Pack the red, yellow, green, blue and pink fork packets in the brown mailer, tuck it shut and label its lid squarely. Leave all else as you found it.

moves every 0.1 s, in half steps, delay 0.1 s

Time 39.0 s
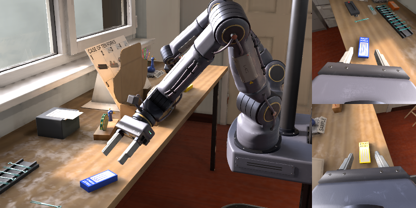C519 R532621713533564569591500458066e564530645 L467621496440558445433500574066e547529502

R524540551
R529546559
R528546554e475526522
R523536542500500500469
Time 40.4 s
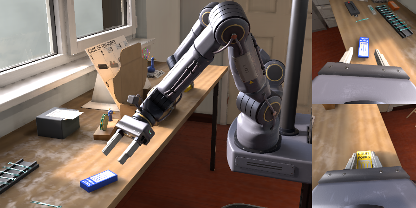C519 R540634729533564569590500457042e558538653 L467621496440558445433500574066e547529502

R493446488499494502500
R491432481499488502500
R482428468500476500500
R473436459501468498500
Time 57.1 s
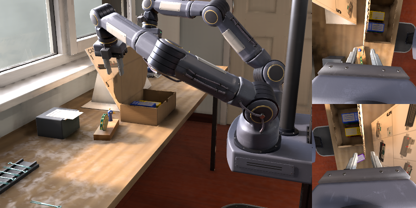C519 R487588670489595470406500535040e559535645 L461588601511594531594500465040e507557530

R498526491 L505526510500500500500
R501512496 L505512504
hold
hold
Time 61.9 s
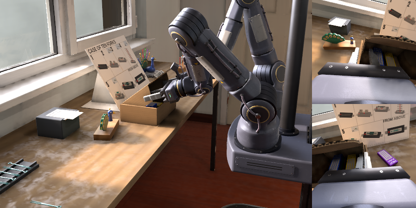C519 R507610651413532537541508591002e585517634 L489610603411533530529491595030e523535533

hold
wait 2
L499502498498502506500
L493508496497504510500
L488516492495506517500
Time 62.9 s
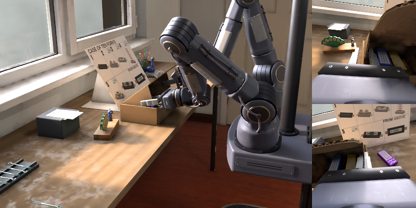C519 R507610651413532537541508591002e585517634 L486615601409522534535499594030e515543537

L500516500499500502500
hold
L502502499
hold
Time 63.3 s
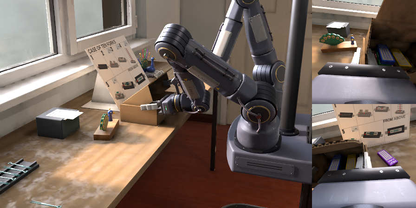C519 R507610651413532537541508591002e585517634 L485619601408521535535500594013e512547539

hold
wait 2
R501502498498500499524
hold
hold
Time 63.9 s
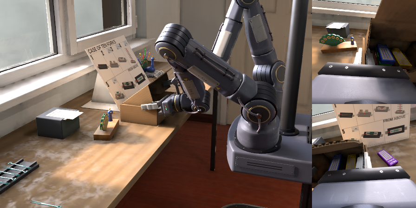C519 R507610651413532537541508591002e585517634 L485619601409521535536502593011e512546539

hold
R500498500500500500500 L502500501
hold
R511494497
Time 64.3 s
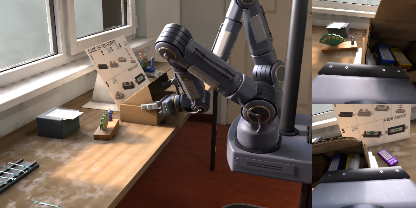C519 R507610651413533537541508591026e585517634 L485619601408521535536501593011e512546539

R526490491e521492521
R545478482502496499538e544484534
R559466478509488497500e576478539
R562454473514480494500e607476553
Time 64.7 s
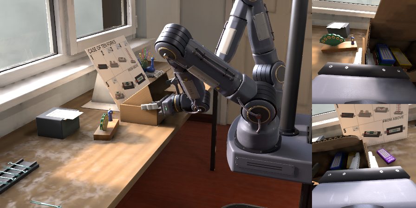C519 R515606648412533534538505592030e595514639 L485619601408521534535501593011e512547539

R551446476517474491500e626486575
R538438476520472489500
R528436475520470489500
R519436472520470489500
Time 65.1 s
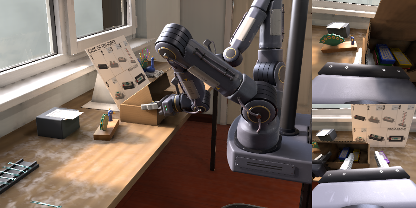C519 R523595643409535523521492597064e615513652 L485619601408521534535501594011e512547539

R511432470522470490500
R504434466522468490500
R496434463522468490500
R490438464522468490500
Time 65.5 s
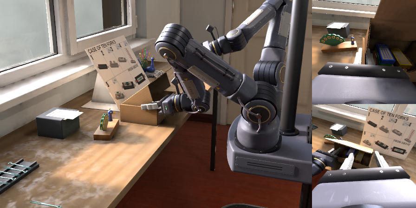C519 R525581636409540508498477597064e634521670 L485619601408521534535501594011e512547539

R485440460520468489500
R481444459520468489500
R475446459520468489500
R470450460520468489500
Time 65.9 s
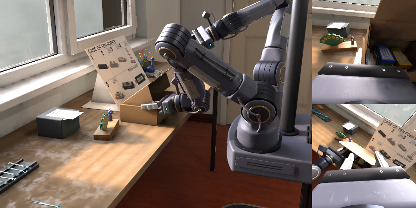C519 R521569628412547494474464590064e637523672 L485619601408521534535501594011e512547539

R466454459518466489500
R459464461518466489500
R451474467518468489500
R457484475515474490500
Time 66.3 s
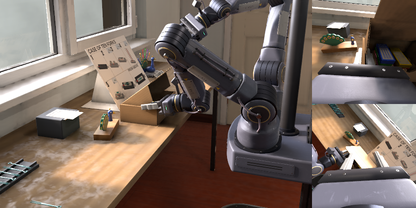C519 R512561620420556480451457576064e631519667 L485619601408521534535501594011e512547539

R475496486510482495500
R490504497505490497500
R493508502502494499500e487500500
R494510500503494497500e483500508
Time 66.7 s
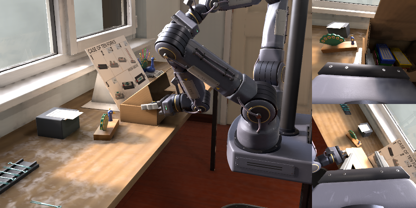C519 R507560618425561475441454567064e624515659 L485619601408521534535501594011e512547539

R491512502503494497500e480502511
R493510502503494497500e480502513
R493506502502494499500e482504511
R494506500502494499500e483502508
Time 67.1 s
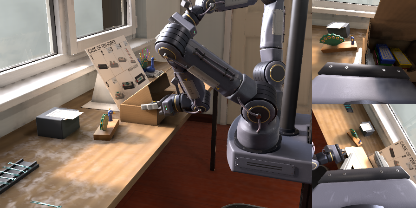C519 R505562619428564474437454563064e621515661 L485619601408521534535501594011e512547539

R494508498503494497500e483502508
R493512502505492497500e478504510
R491530510508484494500e468508522
R489546516512478489500e458512529
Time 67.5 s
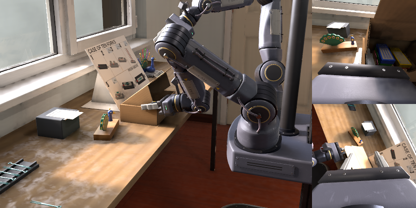C519 R503565619430566472433454558064e617516663 L485619601408521534535501594011e512547539

R490556520514474488500e450516533
R494560519517472486500e447520537
R495554515514476488500e452522536
R496540507511482493500e461518526
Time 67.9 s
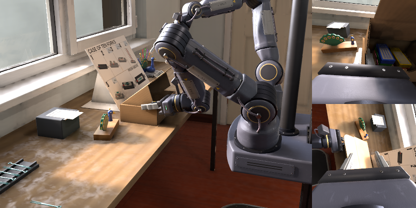C519 R501577623443576467419456538064e607519670 L485619601408521534535501594011e512547539

R499520502506490495500
hold
R502500499
hold
hold
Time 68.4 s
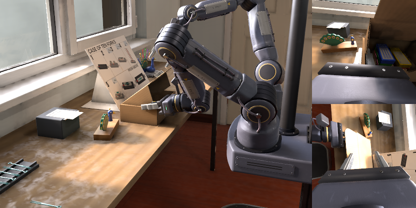C519 R500581624448578466415457532064e602522673 L485619601408521534535501594011e512547539

R502504499
R507512498
R511526497500498500500e498508514
R516540494e496514522
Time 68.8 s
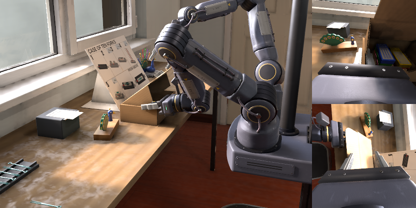C519 R501583623448578466415457532064e602522673 L485619601408521534535501594011e512547539

R518552495500498500500e492514521
R517558492e488514519
R507560496e477518522
R496560501e467520519
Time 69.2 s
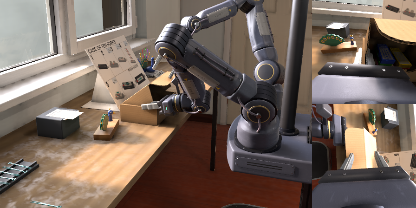C519 R504593623448578465415457531064e601524677 L486619602409520535536502593011e512547539

R480554504e460522515
R467544511502500501478
R467528511
R474514509
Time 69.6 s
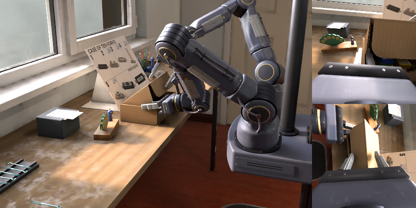C519 R499603624449578465415458531065e594528681 L485619601408521534535502594011e512547539

R483504508
R491500503
hold
R501502498500500500500
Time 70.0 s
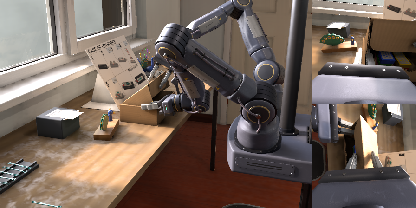C519 R496604625448578466415457530043e591530682 L485619601408521534535502594011e512547539

hold
hold
L502500499502502499514
L502500499504502499512
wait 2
L502498499502500499500
hold
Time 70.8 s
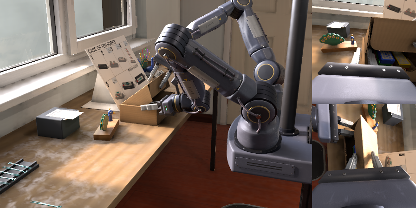C519 R496604625448578465415457530043e590530682 L485619601408521534535501594023e512547539

L505496497
L517494491
L537488482
L562482475
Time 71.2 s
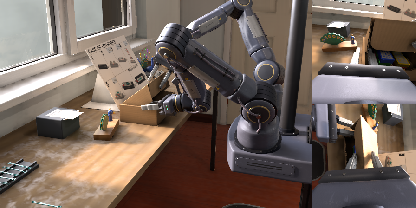C519 R496604625448578465415457530043e590530682 L487619600408521534535500594023e513546539

L566474467501502498477
R502506499503498505500 L534464464502508492500
R505512497505498512500 L492456464501512488500e593420384
R509520497507498519500 L462452468499516483500e629418359
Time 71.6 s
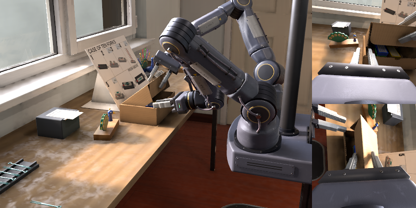C519 R496604625447578466415456530043e591530681 L497613594410523537537499593023e518540534

R511524497508498523500 L449450474497518482500e648432375
R509522498506500521500 L459458484496516486500e622452426
R506516500506500514500 L475466493495514490500e589468466
R505512497505500510500 L482472497496512493500e565476486
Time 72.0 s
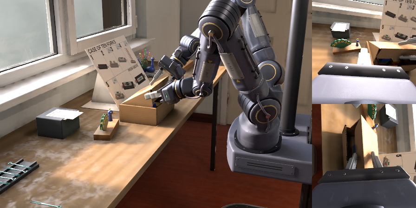C519 R498608624437571469423442527043e593526676 L488604589418533546547495588000e544526510

R506518495504500507500 L484474497496510493500e556480496
R507518496503500509500 L486472498496510493500e551480503
R507510498503500511500 L492472506496512493500e547480510
R507506498503500511500 L514474529491518489500e545480517
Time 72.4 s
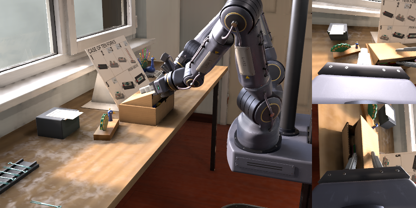C519 R499612624432567471427436525043e592520664 L484598588423540551553495584000e557521509

R506506502503500509500e495488438 L535478556485524487500
L542490571485528487500
L535506573484530489500
R499500504500502500500 L523520569484528489500
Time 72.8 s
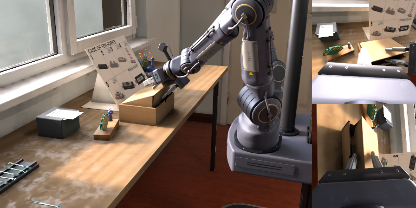C519 R499613624427562471432431523043e592516650 L489595598436550558566497575000e563518512

L515526563486526492500
L512534545489522495500
R502500501 L512540522493514496500
L510534507496506499500
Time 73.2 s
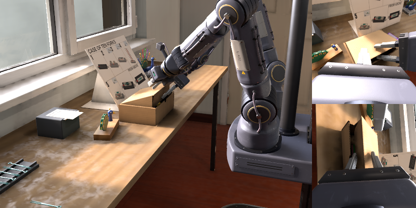C519 R499613624427562472432431523043e592516650 L493600611451560563579500562000e553519519

L510522501
hold
hold
hold
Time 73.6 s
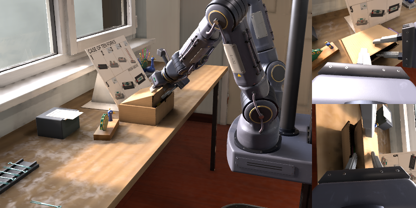C519 R499613624427562472432431524043e592516650 L495606612453562563580500560000e547522518

R502500501500500500509
hold
hold
hold
R502496501
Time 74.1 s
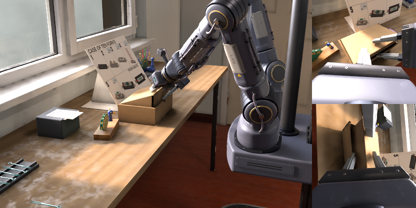C519 R500613624427563472432431524052e592516650 L494605612453561563580500560000e547522518

R513486506
R528474510
R532472512
R526478510
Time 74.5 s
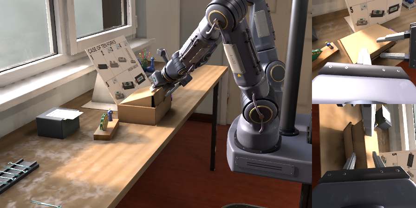C519 R503610625427562472432431524052e596516653 L494605612453561563580500560000e547522518

R521484506
R519484506
R521484506
R521482508
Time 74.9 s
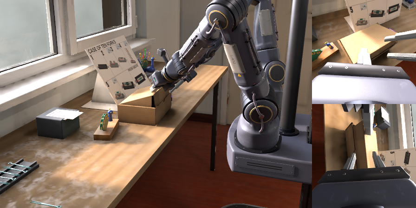C519 R507606627427562472432431524052e604515658 L495605612453561563580500559000e547522518

R521482506
R519482506
R522478509e540498499 L500504500500502500500
R530472511e551494488 L498506499
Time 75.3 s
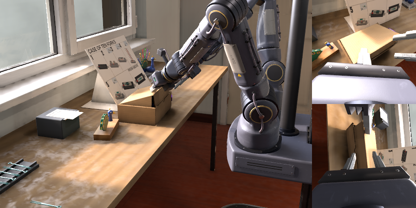C519 R511602629426562472432430524052e611516662 L495605612453561563580500559000e547522518

R532476512e552494486 L498514499
R524486509501500498500 L502524499
R510496503 L505532497
L505534497
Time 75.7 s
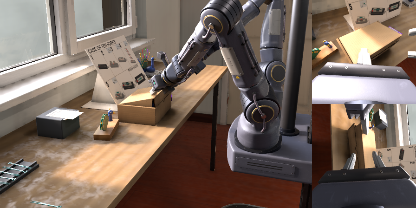C519 R516599630427562472432431523052e620515660 L495609612454561564581500559000e543524517

L506534500
L506532500
L504528499
L502520499
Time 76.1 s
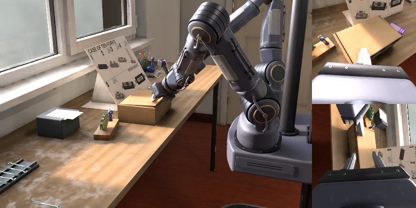C519 R516599630427563472432431523052e620515660 L495616611453561564581500559000e535530515

L502512499
hold
L502496499
L502484501
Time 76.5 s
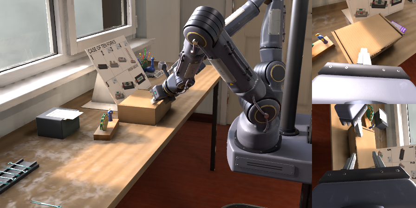C519 R516599630427563472432431523052e620515660 L495618611453561564581500559000e532532514

L502462501
L502440501
L501436498501500498535
L497450497506498493500
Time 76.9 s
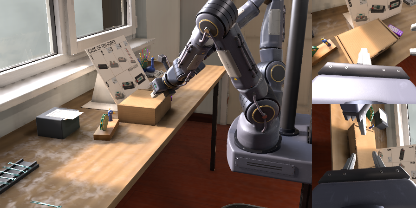C519 R516599630427563472432431523052e620515660 L495609611454562564581500559000e541526516

L493468494509496490500
L492474491509496490500
L495472494509498492500e542478521
L488472490511496491500e541480523
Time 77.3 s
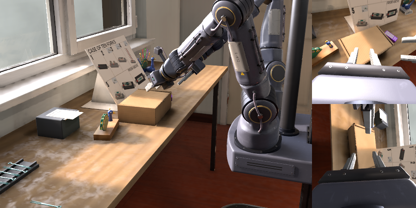C519 R516599630427563472432431523052e620515660 L494602610456561566579491560035e552520518

L472468475518492482500e530486511
L456474458521490477500e513496498
L448482451524490476500
L446492451524488474500
